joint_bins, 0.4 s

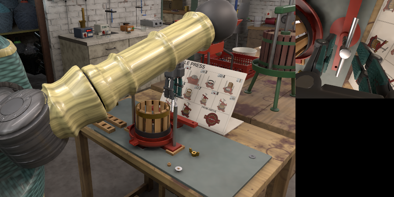R joints 114 27 53 83 -64 -70 -34, 860 -137 170, -1 0 -100, 98 -21 -1, 44. Torso joints 633. Base. Camera -211 -692 652, 77 50 -39, 55 -84 0

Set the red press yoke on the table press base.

127 128 127 128 128 129 128 100 128 128 128 128
